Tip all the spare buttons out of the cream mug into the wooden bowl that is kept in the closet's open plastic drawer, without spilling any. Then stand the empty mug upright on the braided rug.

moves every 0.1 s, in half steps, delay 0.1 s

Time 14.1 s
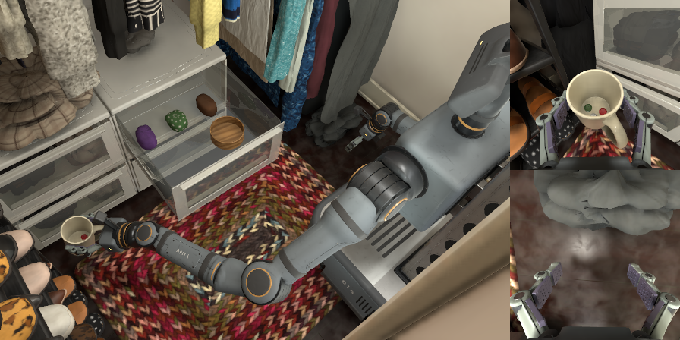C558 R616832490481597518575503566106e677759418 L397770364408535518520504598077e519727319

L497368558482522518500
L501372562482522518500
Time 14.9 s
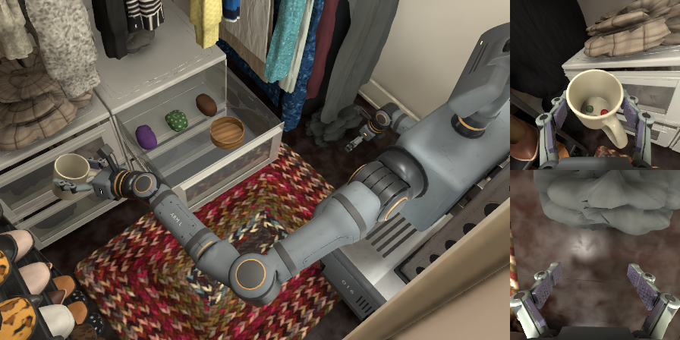C558 R616832490481597518575503566106e677759418 L401730388408524532539532587077e512707314

L566414593478516520500
L574424592478518520500
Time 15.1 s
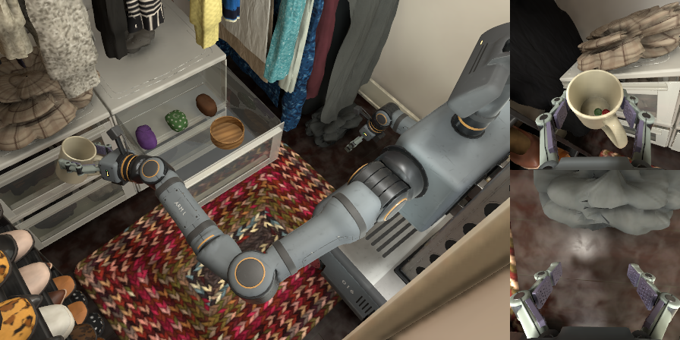C558 R616832490481597518575503566106e677759418 L406723395409523534541540582077e511706314

L582434592478518520500
L590444592478518518500
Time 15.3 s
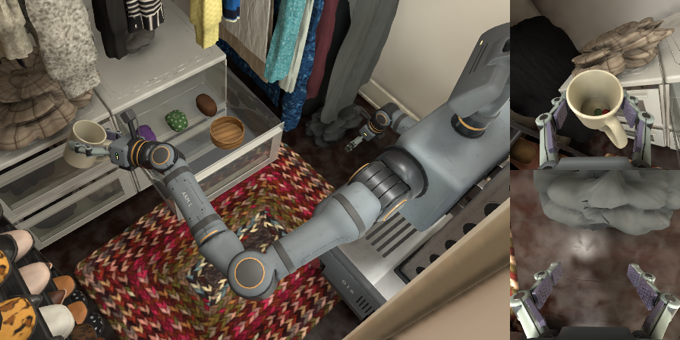C558 R616832490481597518575503566106e677759418 L413715405410520538543549576077e511709317

L594456592476520517500
L598466590474520515500
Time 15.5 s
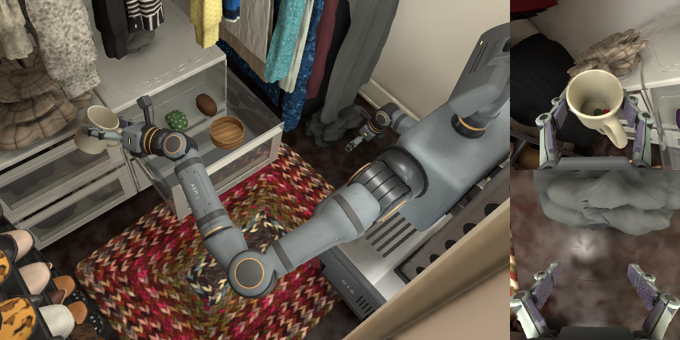C558 R616832490481597518575503566106e677759418 L421712413411518541544556570077e511715320

L600482586470520513500
L600500582466518511500
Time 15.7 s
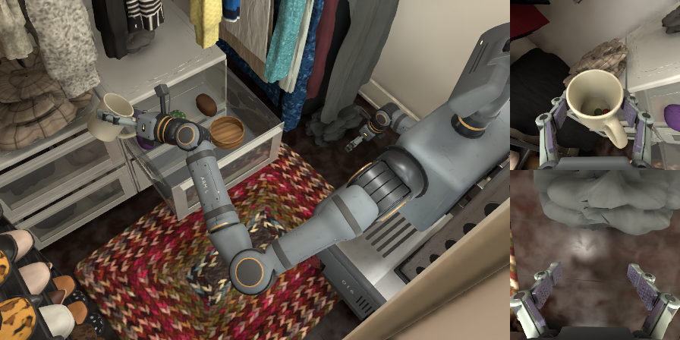C558 R616832490481597518575503566106e677759418 L429710420412519545545564562077e512722325

L597520572462518507500
L591538564460518503500
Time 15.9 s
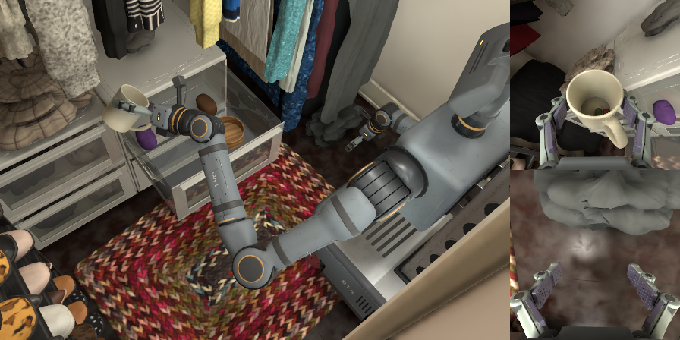C558 R616832490481597517575503566106e677759418 L438711427414521547546571553077e515731332

L583552554458518499500
L575562550458518497500
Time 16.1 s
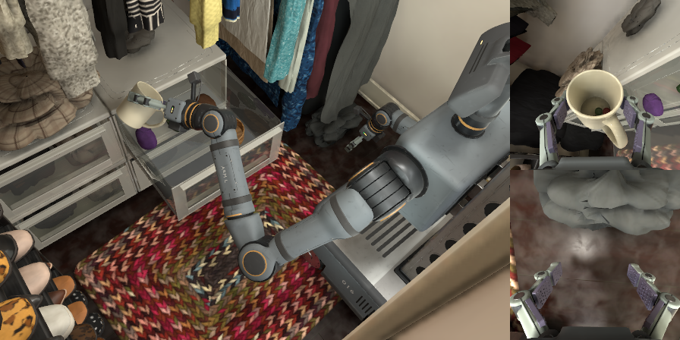C558 R616832490481597517575503566106e677759418 L445715432417527548549577541077e519738339

L569568543456518495500
L565574537456518493500
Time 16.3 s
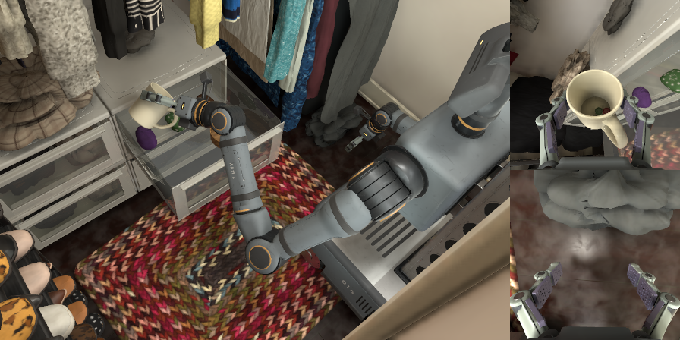C558 R616832490481597517575503566106e677759418 L451721436419534548552581529077e524744345

L561574531456518491500
L557572527458518491500
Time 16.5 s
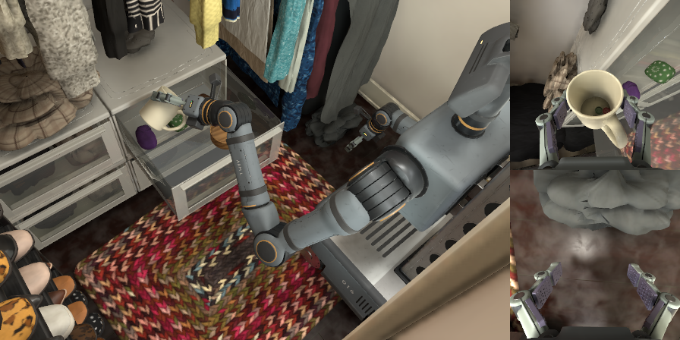C558 R616832490481597517575503566106e677759418 L456728439423543547555582516077e529749351

L550562523464516491500
L540552519470514491500
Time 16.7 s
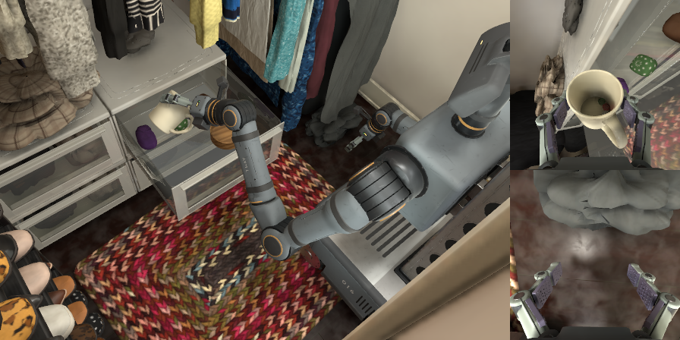C558 R616832490481597517575503566106e677759418 L460734441426550546558582503077e534752357

L528536513480510494500
L518522508486506496500
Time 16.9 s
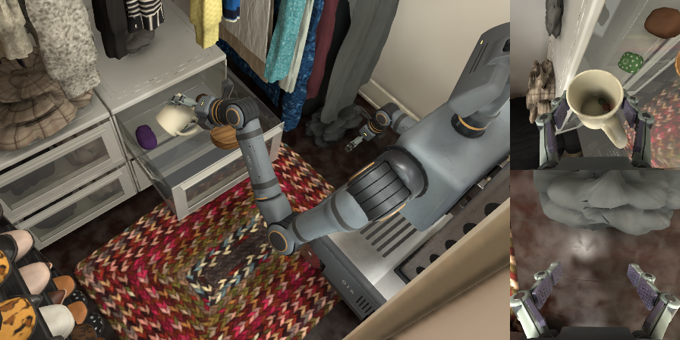C558 R616832490481597517575503566106e677759418 L463738442429555544560580496077e537753360

L510510504
L506502500496502500500
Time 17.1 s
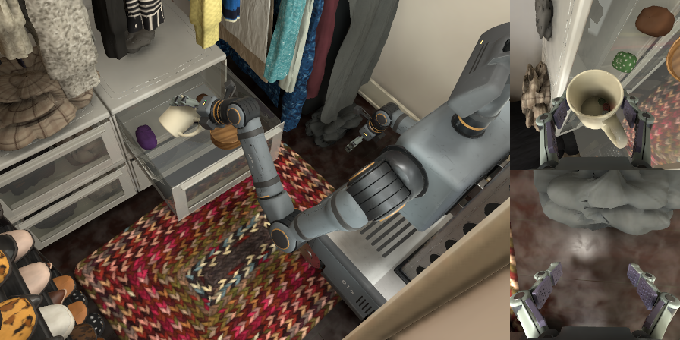C558 R616832490481597517575503566106e677759418 L464739443430557544560579493077e537753361

L502498498
hold
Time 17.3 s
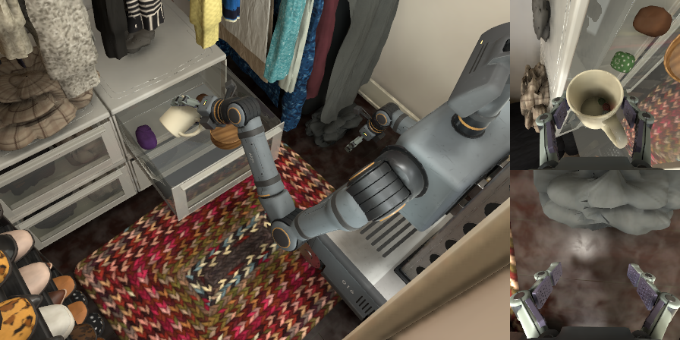C558 R616832490481597517575503566106e677759418 L464739443430557543560579492077e538753362

hold
L504500500498502500500
L508504500494504500500
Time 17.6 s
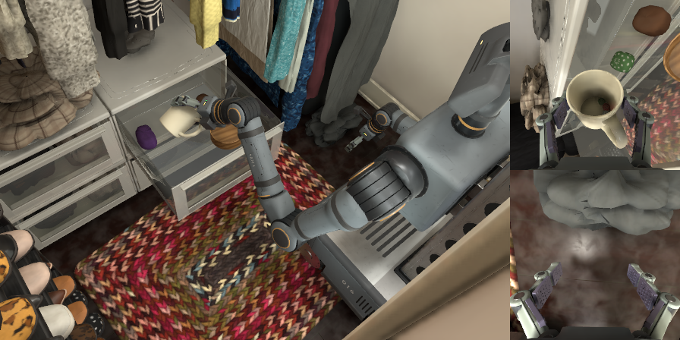C558 R616832490481597517575503566106e677759418 L464739443431557544560579492077e538753361

L516514504488510500500
L522526510482514498500
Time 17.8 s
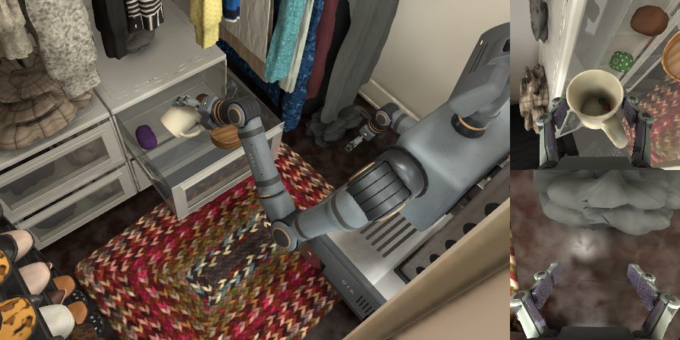C558 R616832490481597517575503566106e677759418 L465740443432559543560579488077e538754362

L530538515476520495500
L534546519472524493500
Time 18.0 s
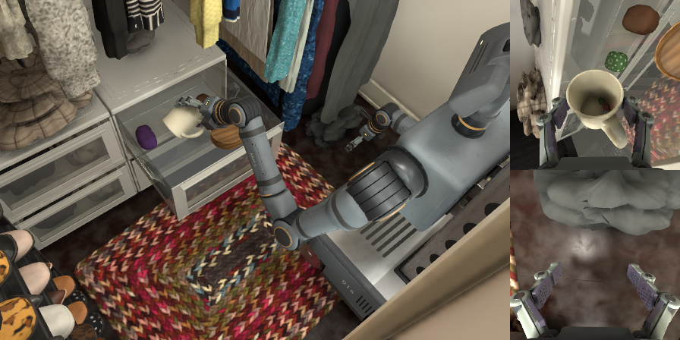C558 R616832490481597517575503566106e677759418 L468743444435562543560577480077e540754364

L538550519468528493500
L538552519468530493500
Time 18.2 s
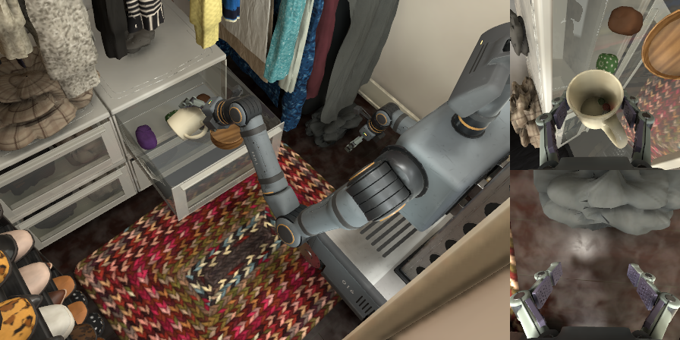C558 R616832490481597517575503566106e677759418 L470747446438566542560575472077e541755365

L540550517468530493500
L540550517470530493500
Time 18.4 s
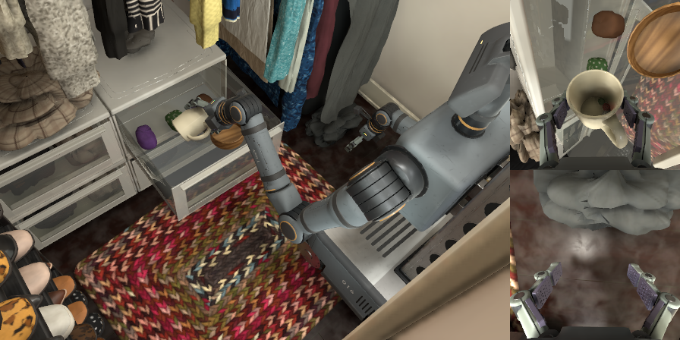C558 R616832490481597517575503566106e677759418 L474753448445573541558569457077e544755369

L538542517472532495500
L534536517474534499500
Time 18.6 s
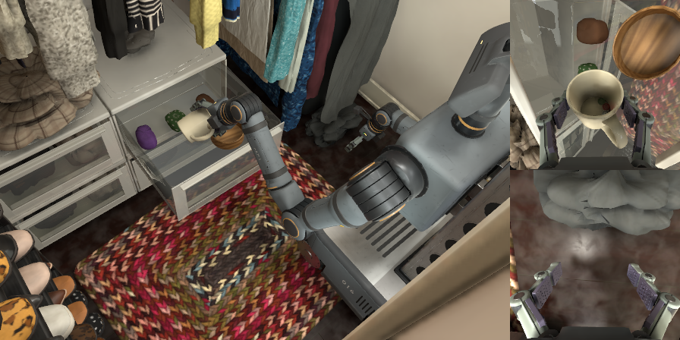C558 R616832490481597517575503566106e677759418 L477757449449577539555563446077e546755371

L524520517478534510500
L516506516484534518500
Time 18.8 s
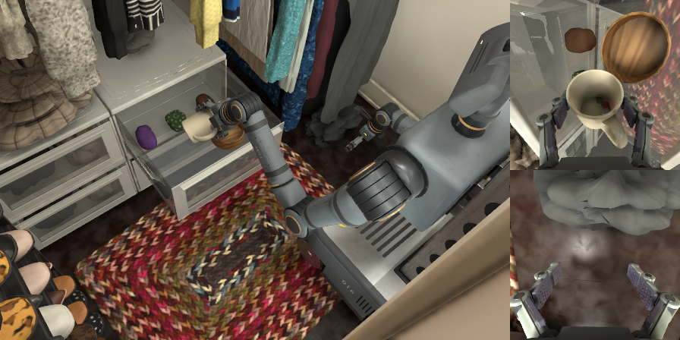C558 R616832490481597517575503566106e677759418 L479759450452579538551560438077e547755372

L508492516487534526500
L504484514489534528500
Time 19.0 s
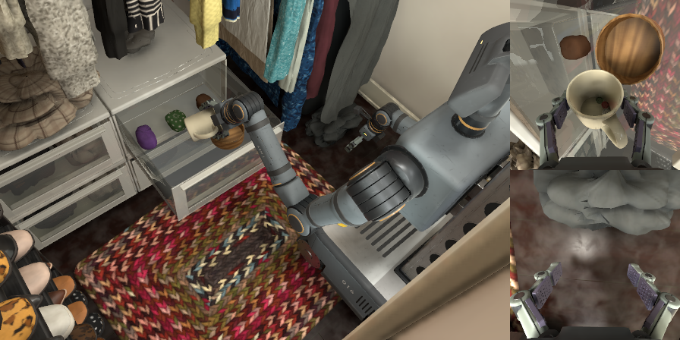C558 R616832490481597517575503566106e677759418 L480760452452579539541559431077e549756374

L504480514489532530500
L504480512491532530500
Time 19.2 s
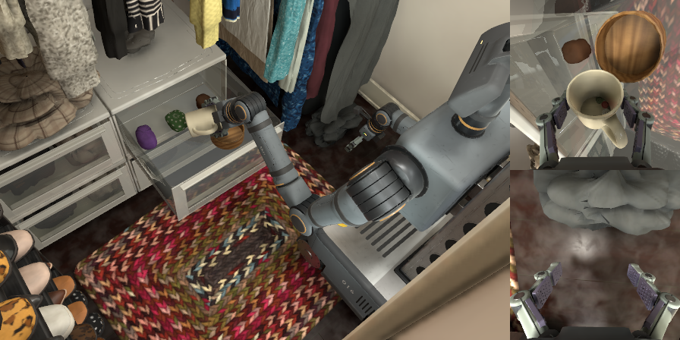C558 R616832490481597517575503566106e677759418 L480759453450576542529560425077e551756374

L506480512489532532500
L506480512489530532500
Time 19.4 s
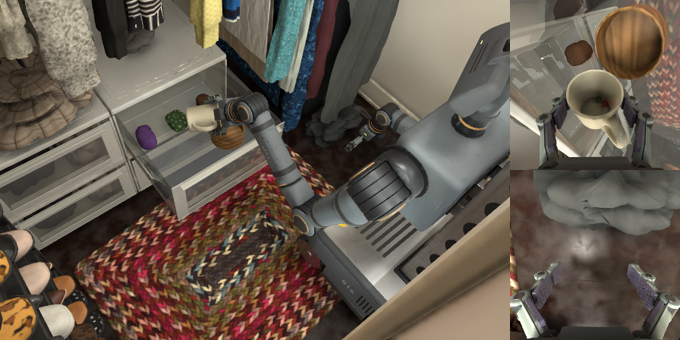C558 R616832490481597517575503566106e677759418 L481757455447572545513559421077e554757374

L506480512489528530500
L506484510491524526500
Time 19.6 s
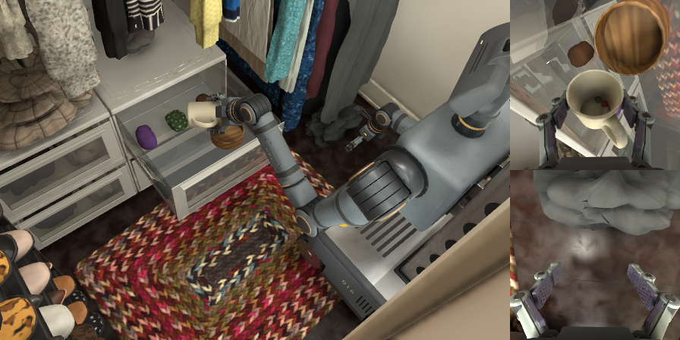C558 R616832490481597517575503566106e677759418 L481756456445569547501557418077e556757374

L506486506491522524500
L506486506494520522500
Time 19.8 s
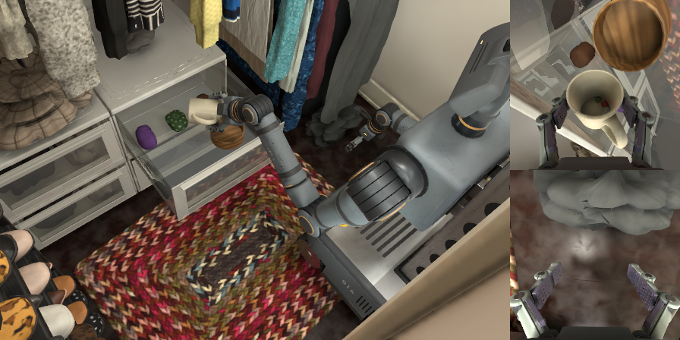C558 R616832490481597517575503566106e677759418 L481755456444567549493555417077e557758374

L506486504494518520500
L506488504494518520500
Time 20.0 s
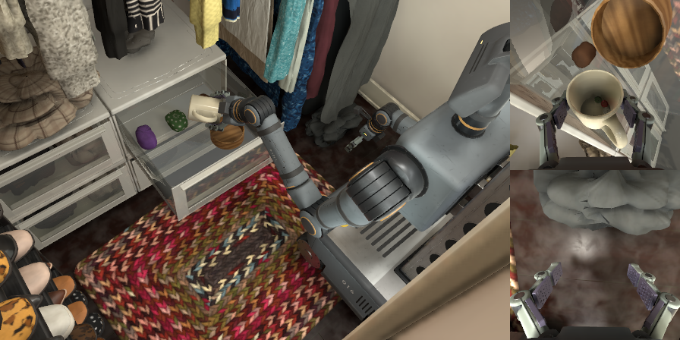C558 R616832490481597517575503566106e677759418 L482754457442564551483552416077e559758373

L506486504494516520500
L508486506494516520500
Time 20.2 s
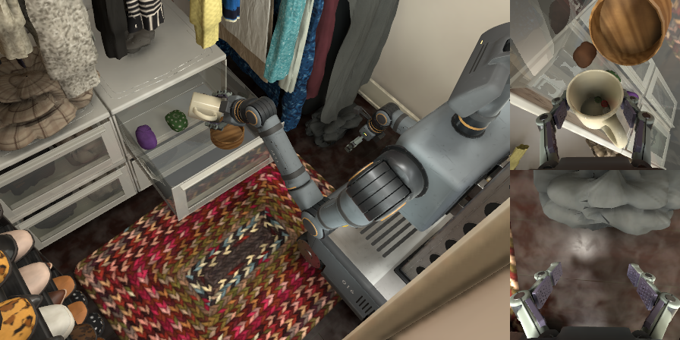C558 R616832490481597517575503566106e677759418 L483753458441562553476549416077e560759373

L508484506494516520500
L506486504494516520500
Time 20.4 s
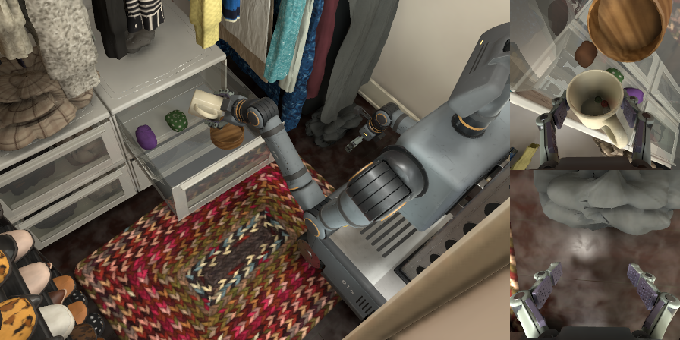C558 R616832490481597517575503566106e677759418 L483752458441559554470546417077e561759373

L506486502494516520500
L506486502494516520500
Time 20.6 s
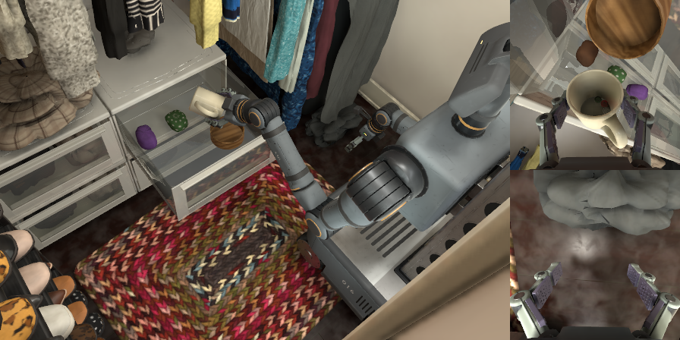C558 R616832490481597517575503566106e677759418 L483751459440558555465543417077e562759373

L506484504494516522500
L506482504494516522500
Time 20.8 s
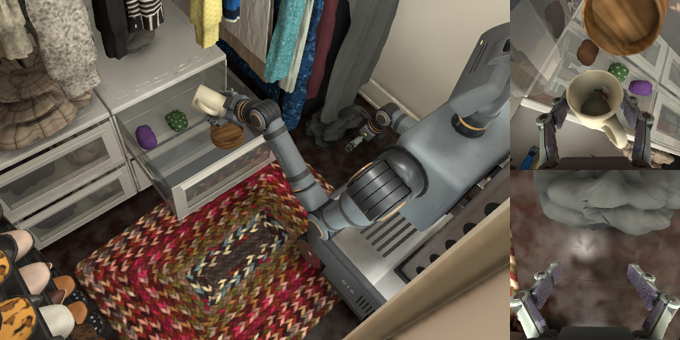C558 R616832490481597517575503566106e677759418 L484750459439555558457538418077e563759372

L506482504493516524500
L506480502493516526500
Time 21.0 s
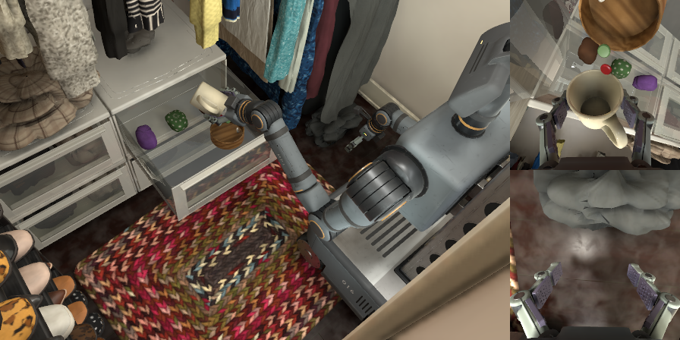C558 R616832490481597517575503566106e677759418 L485749459439552559451533420077e565759372

L506478504491516528500
L506476502491516528500
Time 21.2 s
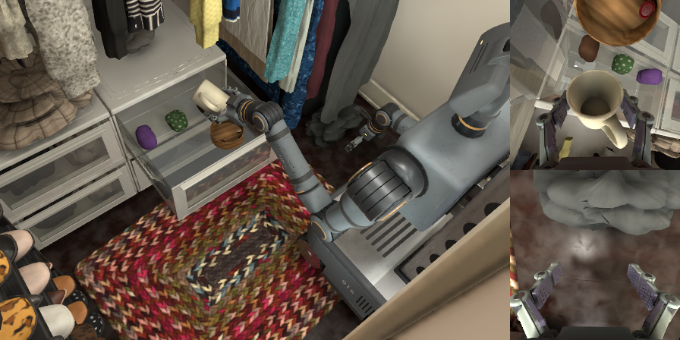C558 R616832490481597517575503566106e677759418 L485748460438550561446529421077e565760372

L506480502493514524500
L504486500496510518500
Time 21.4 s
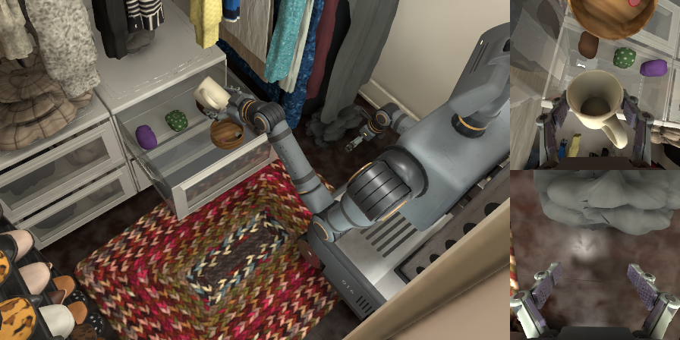C558 R616832490481597517575503566106e677759418 L485746460437546562440522423077e567760371

L502490500
hold
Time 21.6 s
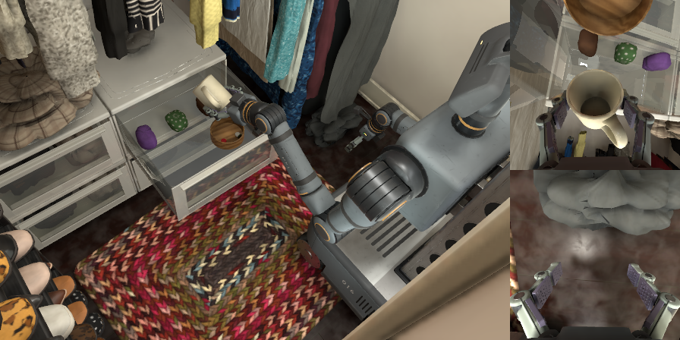C558 R616832490481597517575503566106e677759418 L486745460436544563437518424077e568760371

L500494500500500502500
hold
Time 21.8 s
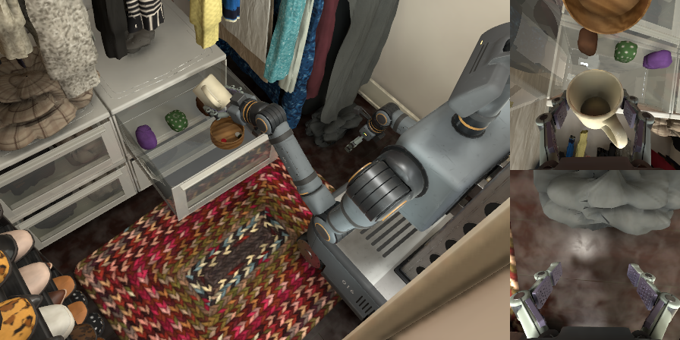C558 R616832490481597517575503566106e677759418 L486745460436544563437517425077e568760371

hold
hold
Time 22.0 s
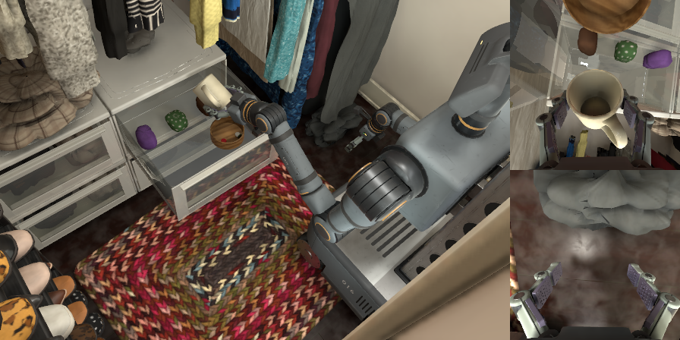C558 R616832490481597517575503566106e677759418 L486745460436544563437517425077e568760371

L498494494502500500500
L492490488506498500500
L482482480510494498500
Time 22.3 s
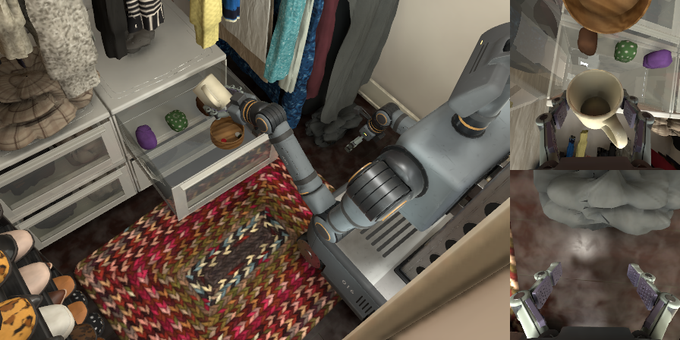C558 R616832490481597517575503566106e677759418 L486745460436544563437517425077e568760371

L473474471516488496500
L459464463522484494500
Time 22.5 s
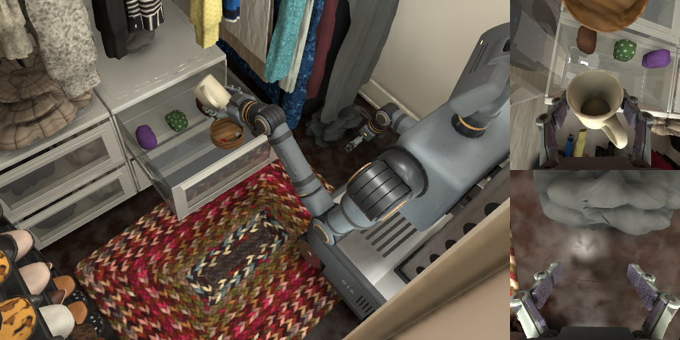C558 R616832490481597517575503566106e677759418 L484743458435542564438520424077e564760368

L447456455526480493500
L435448447530476493500
